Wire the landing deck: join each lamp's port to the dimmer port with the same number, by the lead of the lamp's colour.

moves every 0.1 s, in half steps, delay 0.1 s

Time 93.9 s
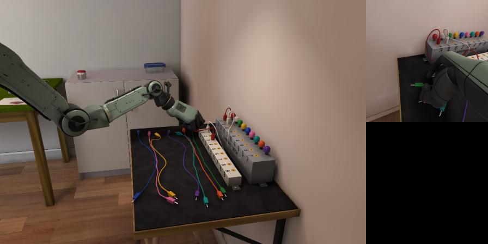C522 R511625549523587545589500455009t522537628i523577631m508553589r487549580e403588479

R504520509
R499520502
R499518502
R500512500
Rt500499501
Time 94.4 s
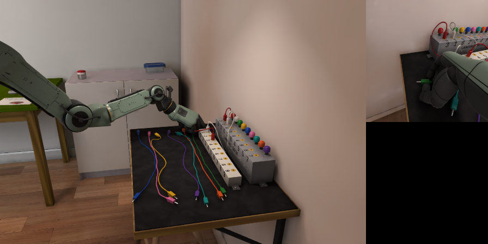C522 R512631553523586545589500455009t522537628i523577631m508553589r487549580e405586481

hold
hold
hold
hold
Rt500502500i501496500
Rt500504500i501495500
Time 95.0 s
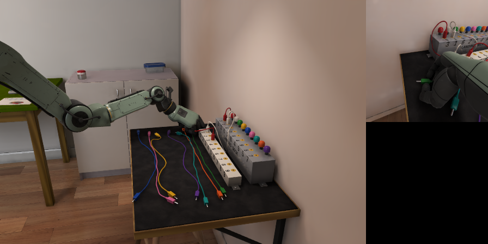C522 R512631552523586545589500455009t522536629i523576631m508553589r487549580e405586481

Ri501495500
Ri500495500
Ri500495500
Rt499501500i500495500
Rt500502499i501496498
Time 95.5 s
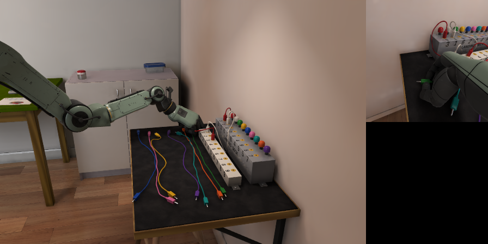C522 R512631552523586545589500455002t523540629i524569631m508553589r487549580e405586481

Rt501512494i503488493m500500497r500500497
Rt502520490i504481488m500499496r500500496
hold
Rt501515493i502485492m500500496r500500497
Rt500511495i501489494m500500496r500500497
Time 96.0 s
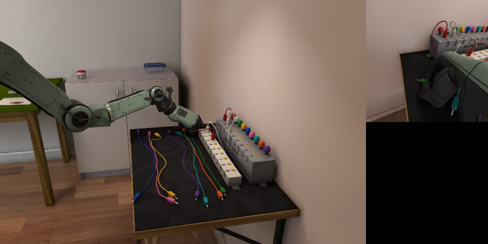C522 R512631552523586545589500455000t523541628i525567630m508552586r487549576e405586481

Ri502490494m500500496r500500497
Rt501513494i503488493m500500496r500501497
Rt501515492i503486491m500500496r500501497
R500488500498500499500t502518490i503483489m500500496r500501497
R500464500494498498500t502519489i502481487m500501497r500501497
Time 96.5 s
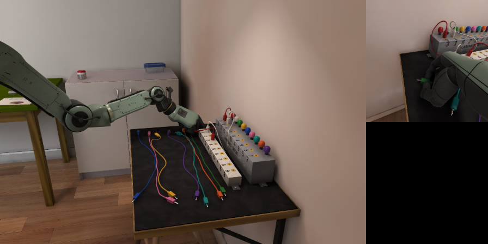C522 R512631552523587545589500455000t523542628i527567631m508552579r487550571e405586481

R501448490487492494500t502516492i502484490m500501498r500501497
R497446472479486492500t502511495i502488493m500501498r500501497
R492450459475484493500t502510495i502489494m500501498r500501498
R492452454471482492500t503512494i503487492r500501499
R492452452470480490500t502515492i503486491m500501500
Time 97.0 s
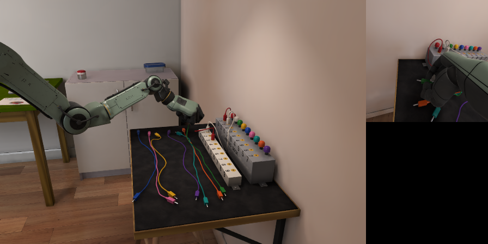C522 R511618545524592531593488466000t522541629i525567631m508554575r487551567e403588480

R492452452470480490500t502517491i502484489
R491454450470480490500t502519490i501482489r500500501
R493454450472480490500t503521489i502481487
R493456450471482492500t504521488
R493456450469482492500
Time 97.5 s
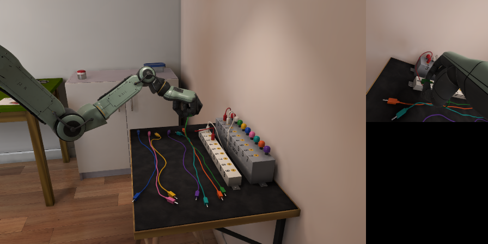C522 R509605530529595510595472490000t522542629i525567631m508555575r487552567e400592475

R495462451470480490500i504480486
R499468450470480490500
R502472447470480490500
R504480445469480492500
R508486446470482490500
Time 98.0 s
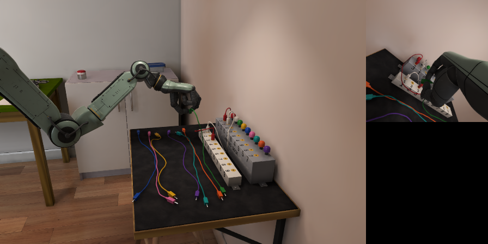C522 R509595515539591488591464518000t522542629i525567631m508555575r487552567e398595469

R511490445470482490500
R513498443470480490500
R517502443470480490500
R522510442470482490500
R526514443472482490500
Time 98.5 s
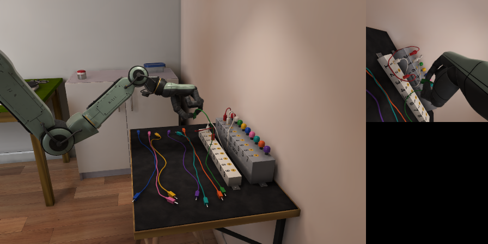C522 R513594498551581471582465545000t522542629i525567631m508555575r487552567e395598462

R526520441472480490500
R527520439470480490500
R527522439470482490500
R528522441470482490500
R533522453472482490500
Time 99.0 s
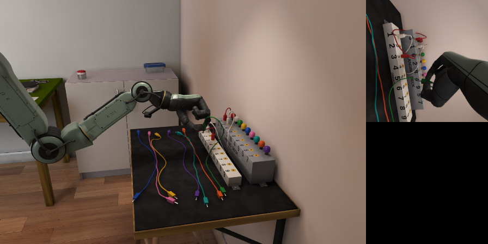C522 R521598481564565460568474568000t522542629i525567631m508555575r487552567e392601454

R541520470475482491500
R550520491479486492500
R559520512483490493500
R551524520488492497500
R529532516494494498500
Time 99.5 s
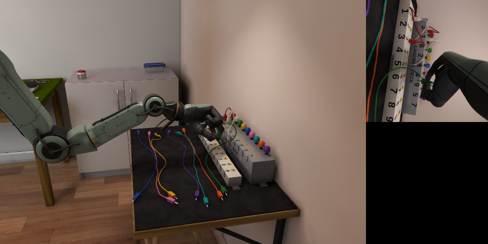C522 R536605478574552457556486581000t522542629i525567631m508555575r487552567e399598452

R512540507
R503544503
R499536502t503517491i503483489r500500499
R499518502498500499500t503513494i502487492m500500499r500501498
Rt502509496i501491494
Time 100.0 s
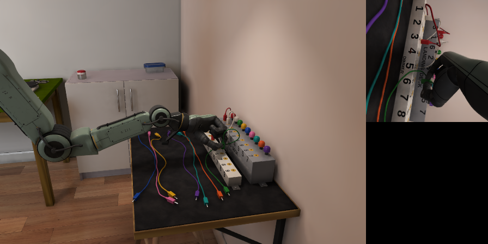C522 R538614479575550457555487582000t522541629i524567631m508555575r487552566e399598452

Rr499500500
Rr500500501
hold
hold
R498502499497500503500
R498506499495500505500m500500501
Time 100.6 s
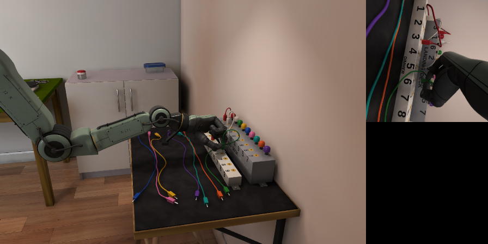C522 R538614479575550457555487582000t523541629i525567631m508555574r486552567e399598452

R499508502
R499508502
R500508500
R500508500t500511495i502489495r500499501
hold
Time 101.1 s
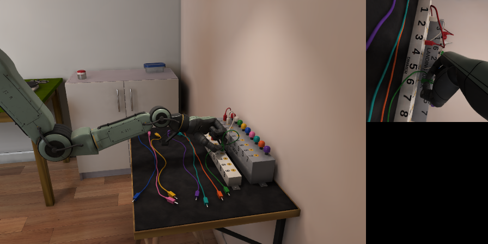C522 R538616479574551456556490582000t523541629i525567631m508555575r487552567e399598453

Rt501513494i503487493
Rt502515492i503485491
Rt502517491i502483489
Rt502519490i500481488
Rt502518491i501482489
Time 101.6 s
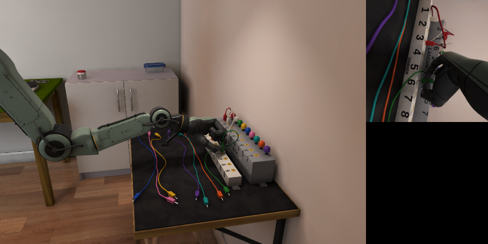C522 R538616479574551456556490582000t522542628i527567631m508555575r487551568e399598453

R501502498t502514494i501486492m500500499r500501499
R501508498502500499500t502512495i501487493
R499516498t502514493i502485491
R498522499505500497500t503516492i503483490m500500501
R498526499505500495500t503518490i502481488
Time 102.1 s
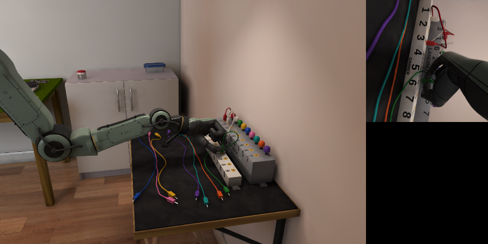C522 R538617479575551457556488582000t521542629i526567632m508555574r487552567e398598453

R498526499505500495500t505520489i505479486r500499501
R500524500507500496500t505522488i505477485
R500524500
R500528500
Ri505477484
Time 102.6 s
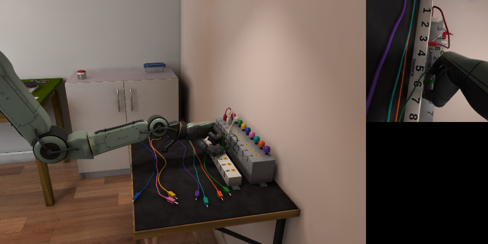C522 R537620479577550460555481581000t519543628i524567632m508555575r487551567e396599452

hold
hold
R500512500t507519490i504480486m500499501r500500501
R499502502t506509495i502491492m500499506r500498505
R499500502t505497500i500504497m500499510r500497509
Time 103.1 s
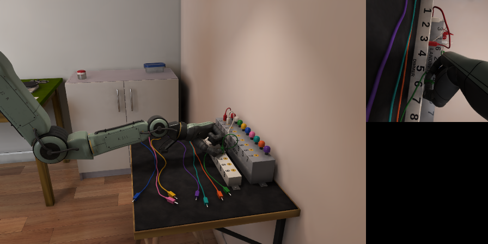C522 R537620479577550460555481581000t518543628i525567632m508554576r487551568e396599452

R499500502t504493501i499509498m499501509r500500508
Rt504492502i499510500m499500507r500499507
R497498503t502493501m500499505
R488494505i499502501
R476488512
